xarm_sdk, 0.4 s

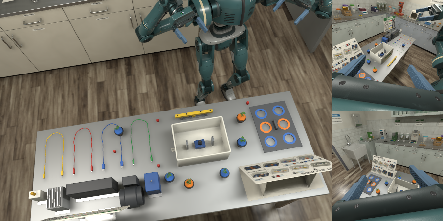R 348 -361 648, 91 26 -31, 33 -93 17, 110. L 375 78 606, 32 -84 -43, -94 -32 -7, 110. Base. Camera 1122 -689 1617, -44 8 -90, 34 94 -8
right.set_servo_cartesian([348.4, -360.8, 647.6, 151.3, -69.4, 46.5])
right.set_gripper_position(850)
left.set_servo_cartesian([375.3, 78.0, 606.2, -170.2, -64.0, -79.9])
left.set_gripper_position(850)
base.move(0.0, 0.0, 0.0)

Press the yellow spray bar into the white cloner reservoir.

right.set_servo_cartesian([349.5, -362.7, 646.9, 151.6, -69.4, 46.2])
left.set_servo_cartesian([376.3, 76.1, 606.1, -170.3, -63.9, -79.8])
base.move(24.0, -45.3, -2.2)
